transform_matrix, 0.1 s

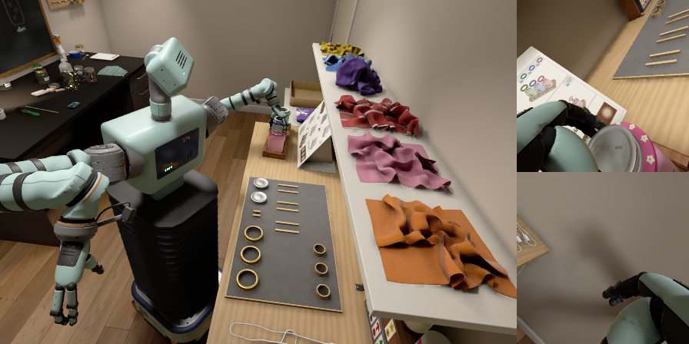R 358 -460 321, 0 0 -100, 50 -87 0, 81, tips 13 -10 103, 18 89 104, 3 90 105. L 127 609 150, 1 -12 -99, -100 0 -1, 63, tips 13 -3 104, 18 -79 105, 3 -78 106. Base. Camera 759 -533 852, -42 67 -61, 81 58 7
right matrix: 0.866 0.500 0.000 0.358 0.500 -0.866 0.001 -0.460 0.000 -0.001 -1.000 0.321; gripper: 0.081; thumb: 0.013 -0.010 0.103; index: 0.018 0.089 0.104; middle: 0.003 0.090 0.105
left matrix: 0.001 -1.000 0.008 0.127 -0.993 -0.002 -0.121 0.609 0.121 -0.008 -0.993 0.150; gripper: 0.063; thumb: 0.013 -0.003 0.104; index: 0.018 -0.079 0.105; middle: 0.003 -0.078 0.106
base: 0.000 0.000 0.000

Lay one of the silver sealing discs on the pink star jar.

right matrix: 0.866 0.500 -0.001 0.358 0.500 -0.866 0.001 -0.460 0.000 -0.001 -1.000 0.322
left matrix: 0.001 -1.000 0.008 0.127 -0.993 -0.002 -0.121 0.610 0.121 -0.008 -0.993 0.150; gripper: 0.060; thumb: 0.013 -0.005 0.104; index: 0.018 -0.078 0.105; middle: 0.003 -0.077 0.106
